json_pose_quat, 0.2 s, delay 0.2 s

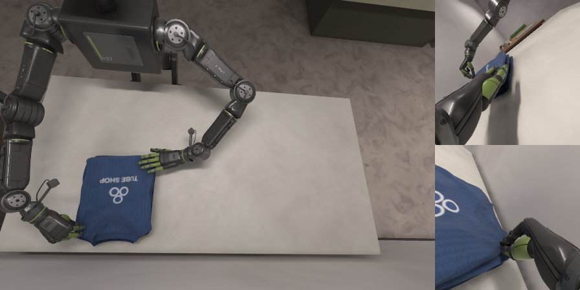R 720 -110 872, 18 21 -96, 60 75 28, 0, tips 14 38 126, 24 49 125, 7 51 126, -10 43 56, -22 42 51. L 431 153 797, 8 -40 -91, -17 90 -41, 30, tips 55 -103 75, 27 -143 97, 4 -154 102, -18 -145 97, -40 -123 85. Base. Camera 644 323 1740, -31 9 -95, -3 99 10
{"right": {"position": [0.720, -0.110, 0.872], "rotation": [0.052, 0.328, 0.934, 0.132], "gripper": 0.000, "thumb": [0.014, 0.038, 0.126], "index": [0.024, 0.049, 0.125], "middle": [0.007, 0.051, 0.126], "ring": [-0.010, 0.043, 0.056], "little": [-0.022, 0.042, 0.051]}, "left": {"position": [0.431, 0.153, 0.797], "rotation": [0.024, -0.091, 0.974, -0.208], "gripper": 0.030, "thumb": [0.055, -0.103, 0.075], "index": [0.027, -0.143, 0.097], "middle": [0.004, -0.154, 0.102], "ring": [-0.018, -0.145, 0.097], "little": [-0.040, -0.123, 0.085]}, "base": [0.000, 0.000, 0.000]}

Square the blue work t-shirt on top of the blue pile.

{"right": {"position": [0.721, -0.116, 0.877], "rotation": [0.054, 0.328, 0.932, 0.144], "thumb": [0.016, 0.054, 0.120], "index": [0.021, 0.042, 0.123], "middle": [0.006, 0.043, 0.123], "little": [-0.021, 0.041, 0.051]}, "left": {"position": [0.431, 0.153, 0.796], "rotation": [0.023, -0.092, 0.974, -0.206], "gripper": 0.029, "index": [0.027, -0.143, 0.098], "middle": [0.004, -0.152, 0.103], "ring": [-0.018, -0.145, 0.098]}}
